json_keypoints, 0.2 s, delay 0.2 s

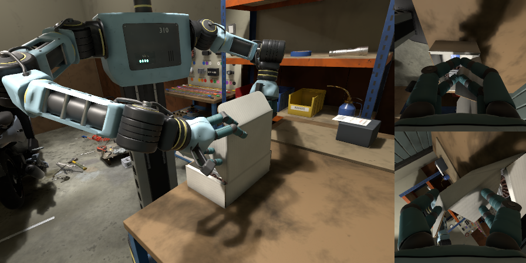R 515 -10 1036, -12 89 -44, -40 -45 -80, 74, tips 19 -45 131, 19 45 131, -19 45 131, -19 -45 131. L 414 209 1005, 6 -25 -97, 97 24 0, 0, tips 18 7 130, 19 -6 130, -19 -9 130, -19 4 130. Base. Camera 867 -290 1257, -79 47 -39, 53 85 -6
{"right": {"points": [529.4, -116.3, 1088.7, 533.7, 11.6, 1073.3, 495.8, -30.7, 998.5], "thumb": [18.7, -45.0, 131.1], "index": [18.6, 45.1, 131.4], "middle": [-18.6, 45.4, 130.8], "ring": [-18.6, -45.1, 130.8]}, "left": {"points": [407.1, 238.9, 1121.3, 424.1, 211.5, 1005.3, 404.7, 206.6, 1005.3], "thumb": [18.4, 6.7, 130.2], "index": [18.6, -6.1, 130.3], "middle": [-18.6, -9.2, 130.3], "ring": [-18.6, 3.7, 129.6]}, "base": [0.0, 0.0, 0.000]}

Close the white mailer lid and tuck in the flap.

{"right": {"points": [484.3, -127.5, 1077.1, 488.0, 1.2, 1075.3, 477.5, -33.8, 989.0], "thumb": [18.7, -44.8, 131.2], "index": [18.6, 44.8, 131.4], "middle": [-18.6, 44.8, 131.0], "ring": [-18.6, -44.6, 130.8]}, "left": {"points": [384.9, 233.3, 1101.6, 402.0, 205.7, 985.7, 382.6, 200.8, 985.7], "thumb": [18.4, 4.4, 129.0], "index": [18.6, -3.1, 129.3], "middle": [-18.6, -5.8, 129.4], "ring": [-18.6, 3.3, 128.5]}, "base": [-0.1, 0.1, 0.000]}
